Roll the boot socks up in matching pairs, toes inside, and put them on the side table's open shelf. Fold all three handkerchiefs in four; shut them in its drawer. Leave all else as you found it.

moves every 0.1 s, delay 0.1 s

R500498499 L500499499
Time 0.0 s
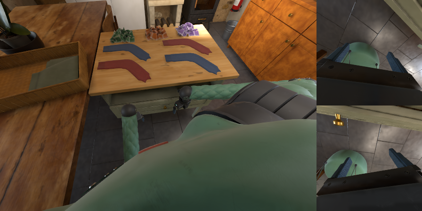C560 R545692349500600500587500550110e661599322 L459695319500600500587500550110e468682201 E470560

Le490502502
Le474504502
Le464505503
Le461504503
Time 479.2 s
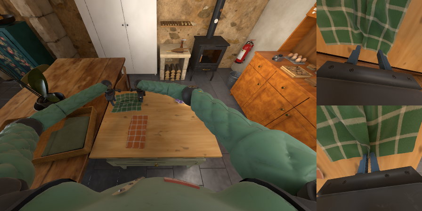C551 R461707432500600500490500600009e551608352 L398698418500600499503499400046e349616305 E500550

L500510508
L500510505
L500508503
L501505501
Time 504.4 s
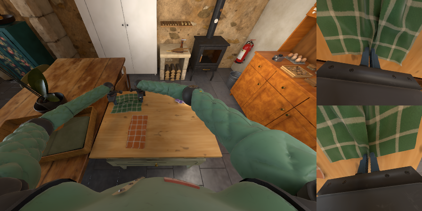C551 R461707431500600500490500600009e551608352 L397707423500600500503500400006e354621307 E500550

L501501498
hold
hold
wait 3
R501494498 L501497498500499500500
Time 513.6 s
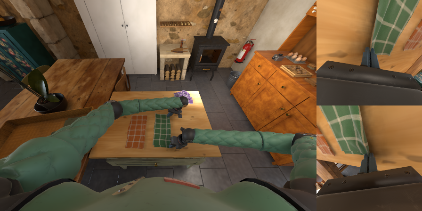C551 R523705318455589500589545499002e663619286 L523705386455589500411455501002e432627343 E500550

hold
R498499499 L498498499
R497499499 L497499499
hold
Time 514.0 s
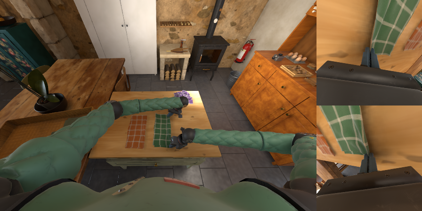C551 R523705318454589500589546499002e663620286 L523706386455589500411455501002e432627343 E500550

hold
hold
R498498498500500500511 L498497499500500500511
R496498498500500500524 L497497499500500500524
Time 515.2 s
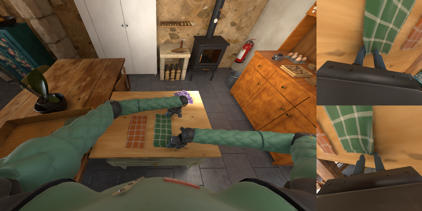C551 R522703317454589500589546499026e663620286 L523703386455589500411455501026e431627343 E500550

R506486499 L506485499e510488509
R506485499 L506485499e510479515
R506485500 L506484500e511475516
R506486500 L506485499e511476514
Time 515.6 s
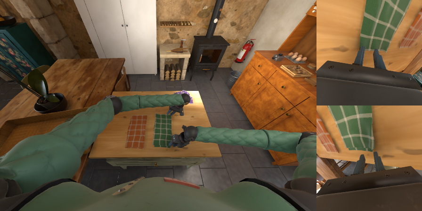C551 R525697318454589500589546499026e667615285 L526697386455589501411455501026e433618348 E500550

R503491499 L503490499e511485509
R500497498
hold
hold
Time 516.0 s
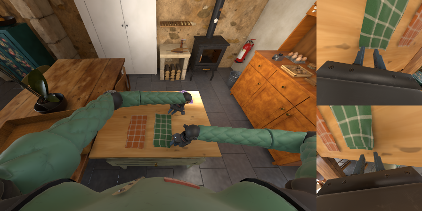C551 R526695318454589500589546499026e667613285 L527695386455589500411455501026e433614351 E500550

R501498501501499499500 L500497500500499499500
R505496503501498497497 L501495501501497498497
R511493506501496495500 L502493502502495496500
R516491509502494493496 L503491503503492493500
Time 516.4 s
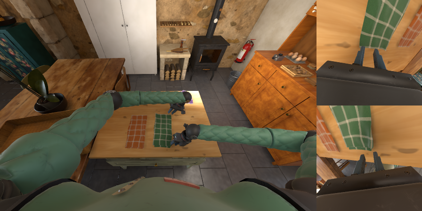C551 R529693319458591500591542503023e668611286 L528693386458591500410458497023e432615350 E500550

R520489512503493491500 L504489504503490491497
R522489515503492490497 L506488505503489490494
R523488515503491490500e503481512 L506488505504489490500
R524488517503491490497e503480512 L506488506504488490500
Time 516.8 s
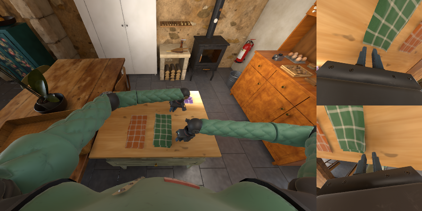C551 R538689325470596500594529515017e670604289 L530689389471596499406471480017e428616349 E500550

R525489519503490490500 L506489507504488491500
R524491521502489492500 L506491507503488492495
R525493525502488493500 L504493508503486493500
R526494527502487494496 L504495509503485494500
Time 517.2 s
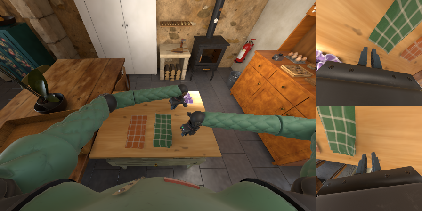C551 R550686335482598499593517531014e672597292 L533686392483598499409484461012e425619347 E500550

R525496530502486495500 L503497509502485496500
R525497532502485496500 L503498509502485496497
R526498533502485496500 L504498510502485496500
R526497533502485496497e499488509 L504498510501485497500
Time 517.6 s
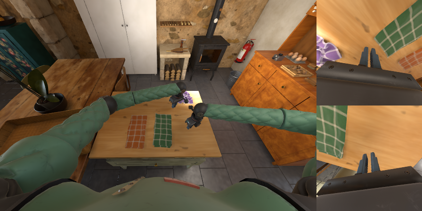C551 R561685349489599499585510552010e673591293 L535685397489599498420490441008e425621346 E500550

R526497533502485496500e498488510 L503499510501485497500
R525497533502485496500 L503499510502485497500
R525497533501485496500 L503499510502485497500
R526498533501485496495 L504498510502485496492
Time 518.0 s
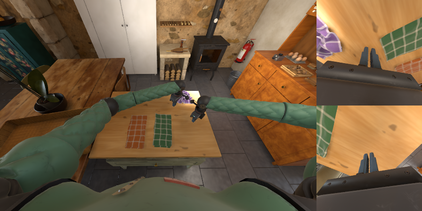C551 R571684362494600499573506568005e673587295 L536686401493600498433494426008e427623345 E500550

R525498534502485497500 L504498510502485497500
R522498534502484497500 L503499510501485497500
R519499536502484497500e490498517 L503500510501485497500
R515500537501485498500e488498520 L503501511501485498500
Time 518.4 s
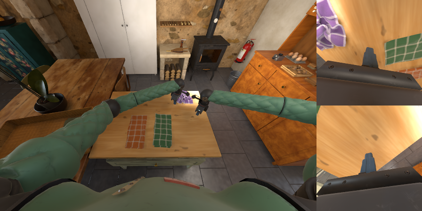C551 R582684377498600499555502583000e672585298 L538686406498600499451498413000e429625343 E500550

R511502539501485498500e485501522 L503501513501486499500
R508503541501484499500e482504524 L503502513501487499500
R504504541501484499500e479507526 L503503513501487500500
R503503541501485499500e477507527 L503503513501487500500
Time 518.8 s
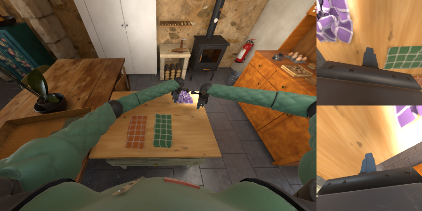C551 R587686396500600500532500595000e665584308 L540687412500600499473499404000e434627343 E500550

R501503542501485500500e474508529 L504503513501487500500
R501504541500485500500e473508528 L503503512500487500500
R502504536500486499500e474508526 L502502511500488500500
R501503531501488499500e476508523 L502501510501490500500
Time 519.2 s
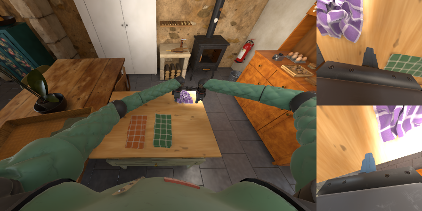C551 R588689412500600500512501599000e659586315 L542689417500600499490499400000e438627342 E500550

R500501521501492500500 L502501506501494500500
R500499513501495500500 L500499503500496500500
hold
R499498500 L499498499
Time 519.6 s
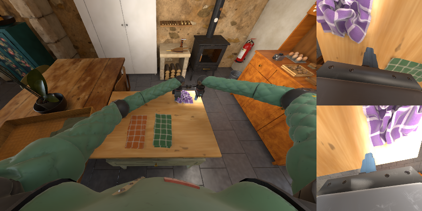C551 R589690421500600500501500600000e653586321 L543690420499600499499499400000e442626342 E500550

hold
hold
R499500500 L500500501
R498501501 L501501503
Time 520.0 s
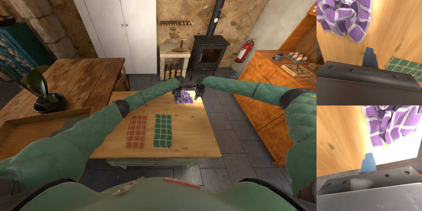C551 R589690421500600500501500600000e653587321 L543690420500600499499499400000e442626343 E500550

R497503503 L502503506
R495505504 L502504508
R494508505 L503506511
R495509506 L503508514
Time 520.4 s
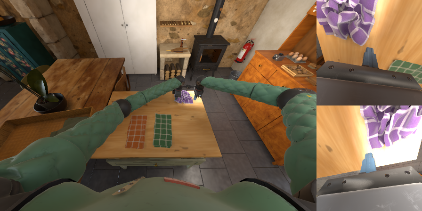C551 R587693423500600500501500600000e650588323 L544693424499600499499499400000e447625343 E500550

R495510505 L503509513
R495511504 L503510511
R495512503 L502512509
R497512503 L502512506
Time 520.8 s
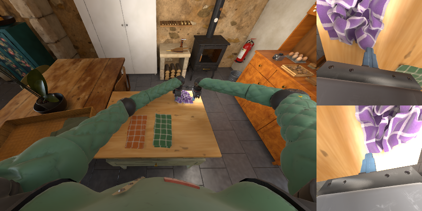C551 R586698425500600500501500600000e647591325 L546698429500600499499499400000e452623343 E500550

R498513501 L500512503
R499512500e485509509 L500511500
R499508499e487507508 L499507499
R499503499 L499503499
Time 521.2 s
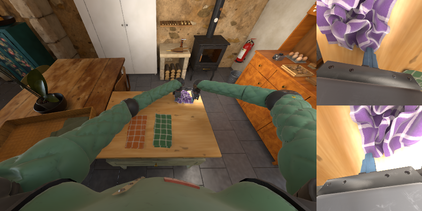C551 R585704426500600500501500600000e644594326 L546704431500600499499499400000e457624342 E500550

L498501499
R499499499 L499499498
hold
R499498499
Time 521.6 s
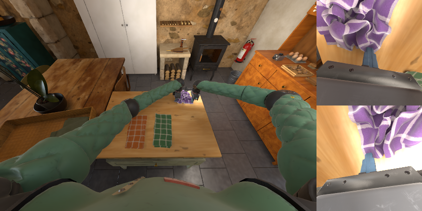C551 R585705426500600500501500600000e644594326 L546704431500600499499499400000e457624342 E500550

hold
hold
hold
R499497499
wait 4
L499499499
R500499499
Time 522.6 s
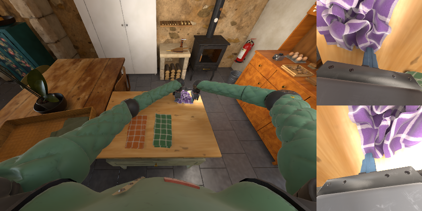C551 R585704426500600500501500600000e644594326 L546704431500600499499499400000e457624342 E500550

R500500499 L499500498
R499501499 L499501498
R499502499 L499502499
R499503499 L499502499
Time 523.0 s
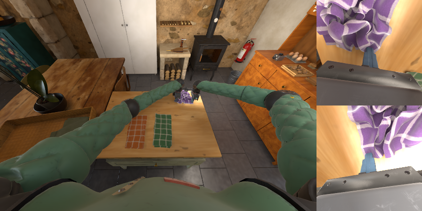C551 R585705426500600500501500600000e643595326 L546706431500600499499499400000e458624342 E500550

R499502499 L499502498
R499502499 L499503498
R499498499 L498497498
L498497498
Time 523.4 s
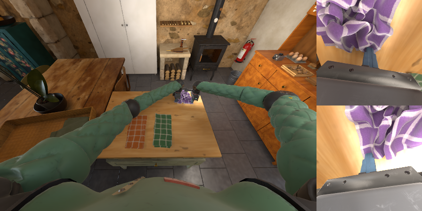C551 R585707426500600500501500600000e643596327 L546707431500600499499499400000e459625342 E500550

R499497499
L500498499
hold
hold
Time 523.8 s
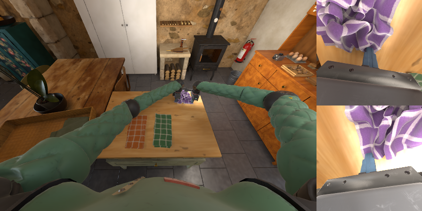C551 R585707426500600500501500600000e643595326 L546706431499600499499499400000e458625342 E500550

hold
L499499499
R499499499 L499500499
R499500499 L499500499
R499501499
hold
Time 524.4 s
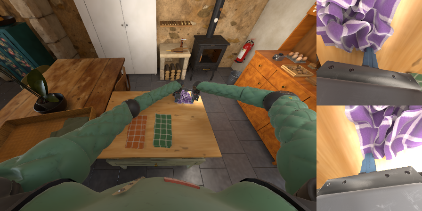C551 R585707426500600500501500600000e643596327 L546707431499600499499499400000e459625342 E500550

R499501499
R500500497 L499500497
R501500494 L498501494
R502500491 L496500490
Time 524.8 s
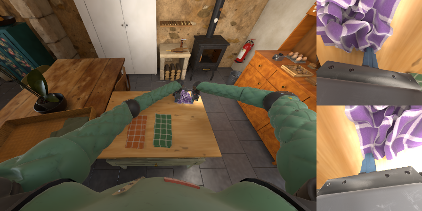C551 R586707426500600501501499600000e643596326 L546707430500600500499500400000e458625342 E500550

R504500487 L495500486
R505500485 L495500484
R505500484 L495501483
R504500485 L495501483
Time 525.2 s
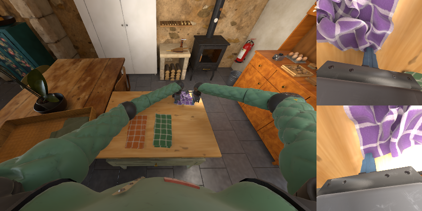C551 R587707421500600501501499600000e648595323 L544707425500600500499500400000e451629340 E500550

R505500485 L495500484
R505500485 L494501484
R505500485 L494501483
R505501485 L495501483
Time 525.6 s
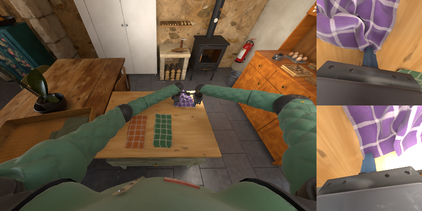C551 R589707416500600501501499600000e651595320 L543707420500600500499500400000e447632339 E500550

R505501484 L495501484
R505501484 L495501484
R505501485 L495501483
R505501485 L495501483
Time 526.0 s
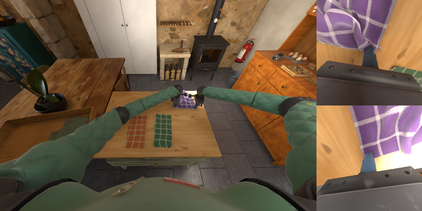C551 R592707410500600501501499600000e656594315 L541707413500600500499500400000e440636336 E500550

R505501485 L494501484
R505500484 L495501484
R506501485 L495501484500500500500
R505501486 L495501485
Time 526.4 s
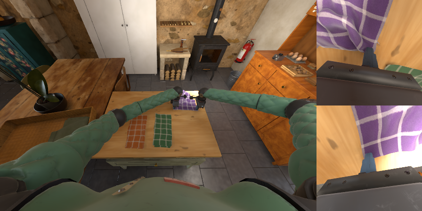C551 R593707405500600501501499600000e658594313 L539707408500600500499500400000e436638335 E500550

R504500489 L495501488
R503500492 L496501492
hold
hold
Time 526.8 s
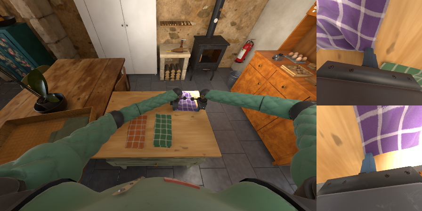C551 R595707402500600501501499600000e661593310 L538707404500600500499500400000e433639333 E500550

hold
R500498498 L498499499
R500495498 L498496498
R500489499 L498489498
R500482499500500500514 L498482499500500500514
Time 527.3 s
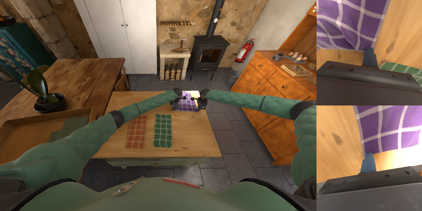C551 R595706401500600500501500600000e661593309 L538706403500600500499500400000e433639333 E500550

R501477499 L497477499
R501474499500500500526 L497475498500500500526
R502476499 L497477499
R501481499500500500507 L497481499500500500504
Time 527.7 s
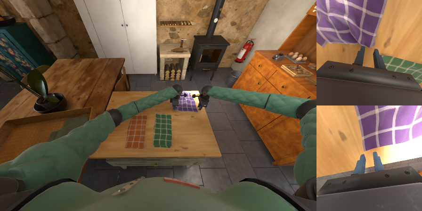C551 R595697401500600501501499600026e664589308 L537697403500600500499500400026e430637334 E500550

R501486499 L498486500
R501491499 L498491500
R500495499 L498495499
hold
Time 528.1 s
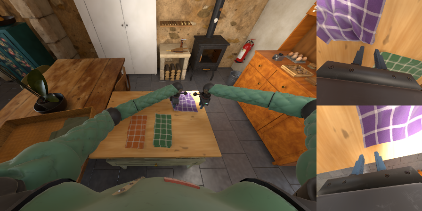C551 R596693401500600501501499600030e665587306 L536692404500600500499500400030e429636336 E500550

hold
hold
R499498502500499499500e493501509 L500499501
R498498505500499499506e491502511 L500499503500499500494
R497498511500498500500e488504514 L500499506500498500500
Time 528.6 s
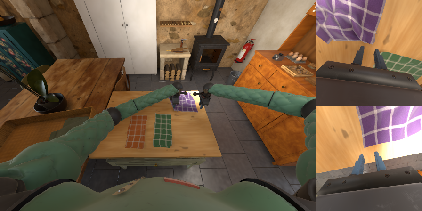C551 R596692402500600501500499600030e665586307 L536692404500600500499500400030e429636336 E500550

R497500515500497500513 L500499510500497499487
R495500521500497500500 L500500513500496499500
R494499525500496500508 L501500515500495500493
R494498527500496499500 L501500516500495500500
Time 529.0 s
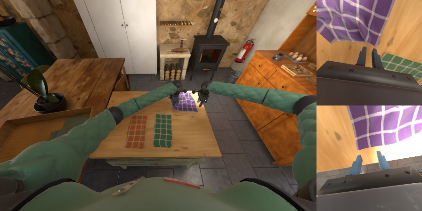C551 R594693411500600500495500600051e660588314 L537692410500600500506500400010e433634337 E500550

R494499527500496499507 L501499517500495500497
R494500527500496500500 L500500517500494500500
R495501526500496500504e474507523 L500502516501495500495
R495503525501496500500e473507523 L500505515501495500500
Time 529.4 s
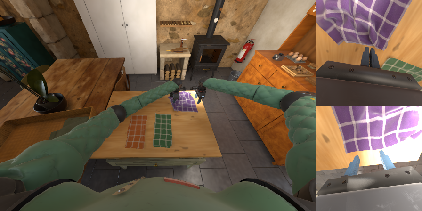C551 R593694423500600499489501599062e652589321 L538694418500600499513499401000e438632338 E500550

R494506523501496500500 L500507514500496500500
R496511519500497499500 L500511511500497500500
R496514516500497499500 L499514509501497500500
R497515510 L499515505
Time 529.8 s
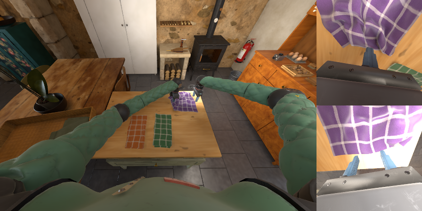C551 R591699432500600499484501599062e643593328 L538699423500600499519499402000e443631339 E500550

R498514504 L500514502500499499500
R498510501 L500511500
R499506500 L499506499
R500502499 L498502499501500500500
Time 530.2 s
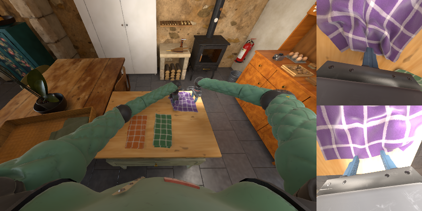C551 R591704434500600499484501599062e640596329 L538705424500600499520499402000e445633338 E500550

hold
R499498499 L499498499
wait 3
L499499499
R499499499 L499500499
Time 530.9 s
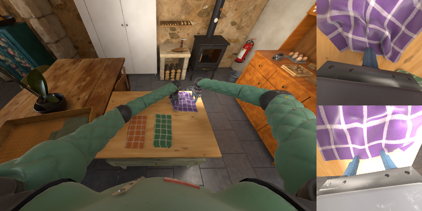C551 R591705434501600500484501599062e640596329 L538705424500600500520500402000e445633338 E500550

R499501499 L499500499
R499502499 L499501499
R499502499 L499502499
R499501499 L500502499
